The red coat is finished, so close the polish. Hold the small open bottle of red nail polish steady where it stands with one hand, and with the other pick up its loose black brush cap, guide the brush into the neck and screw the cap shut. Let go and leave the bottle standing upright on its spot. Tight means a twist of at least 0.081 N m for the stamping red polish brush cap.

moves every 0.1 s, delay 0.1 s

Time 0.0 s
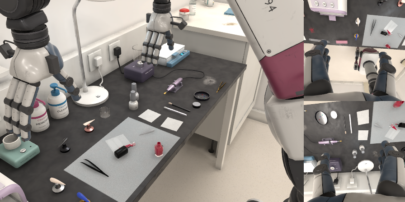C533 R509600483500600500446500416126t500425645i523574647m500574647r477574647e579508465 L448584369500600500554500584126t500576645i523426647m500426647r477426647e516493345

hold
Li500498499r500498499
Li500490495r500490495
Li500486493r500486493
Li500480489r500480489
Li500484491r500484491
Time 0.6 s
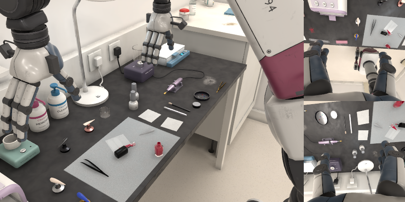C533 R509600483500600500446500416126t500425645i523574647m500574647r477574647e579508465 L448584369500600500554500584126t500576645i523416642m500426647r477416642e516493345

Li500487491r500487491
Li500491492r500491492
hold
hold
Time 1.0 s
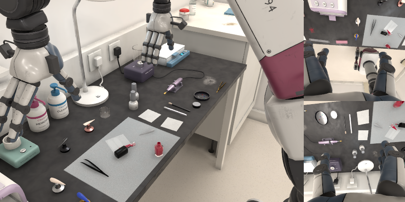C533 R509600483500600500446500416126t500425645i523574647m500574647r477574647e579508465 L448584369500600500554500584126t500576645i523400632m500426647r477400632e516493345

Re502504506
Re509510516 Li500499500r500499500
Re510517523
Re511520524
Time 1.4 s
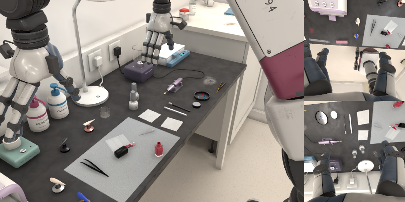C533 R509600482500600500446500416126t500425645i523574647m500574647r477574647e581510468 L448584369500600500554500584126t500576645i523397628m500426647r477397628e516493345

Re509521522
Re509524522
Re508524520
R500501500e507526517
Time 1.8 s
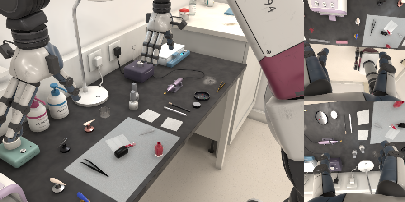C533 R509600483500600500446500416126t500425645i523574647m500574647r477574647e586519478 L448584369500600500554500584126t500576645i523397629m500426647r477397629e516493345

Re504527516
R498502498500502500500t500508500i500492500m500492500r500492500e500520510 L503503500501501501500t500492500m500509500
R494502496501506500500t500512500i500488500m500488500r500488500e495508501 L508505502503503503500t500488500m500512500
R489506490501512499500i500489500m500489500r500489500e486503494 L516512502507506507500t500489500m500511500
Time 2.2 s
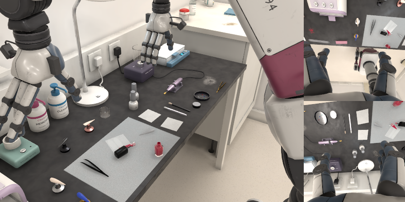C533 R509600482500600500444500417123t500428646i523569647m500569647r477569647e588529485 L449585369499600501555500583123t500572646i523397629m500431647r477397629e517492344

R482508485502519499500t500509499i500490499m500490499r500490499e478500488 L521517504511510511500t500491499m500511499
R479511480503523500500t500507499i500489499m500489499r500489499e474500485 L525519505514513513500t500492500m500511500
R479512478503523500500t500506500i500489500m500489500r500489500 L525518504514514515500t500493500m500511500
R479513477502523500500t500506500i500488500m500488500r500488500 L524518503514514516500t500494500m500512500
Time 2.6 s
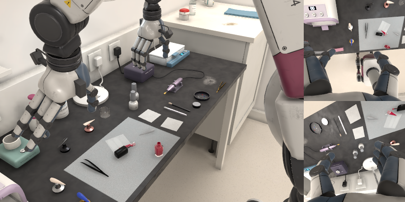C533 R501604475502600503422504437098t500439645i523555646m500555646r477555646e579530480 L458592371484597520568497573098t500560645i523398629m500445647r477398629e523486336

R479513477502523501500t500507500i500487500m500487500r500487500 L523518504514515516500t500493499m500512500
R480513475502522501500t500508500i500488500m500488500r500488500 L522518504514515516500t500493499m500512500
R482514474502522501500t500509500i500488500m500488500r500488500 L522518504513516516500t500492499m500512500
R482515474502522501500t500510500i500488500m500488500r500488500e480508483 L522518505513516515500t500492500m500510500
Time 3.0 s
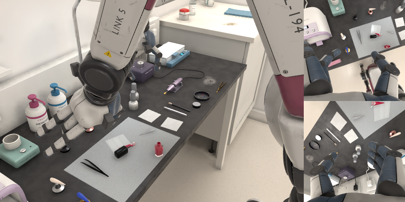C533 R492610465503600506406505467077t500446645i523541647m500541647r477541647e568530472 L468599373468584544583502555077t500553645i523398629m500458647r477398629e516485314

R483515473501521502500t500510500i500495500m500495500r500495500 L522519505513517513500t500491500m500505500
R484516471501520502500t500511500i500495500m500495500r500495500 L522519505512518511500t500490500m500504500
R485515469501520502500t500510500 L521519505512518509500t500490500m500502500
R486515469501521502500t500511500 L521519505512518507500t500490500e467553462
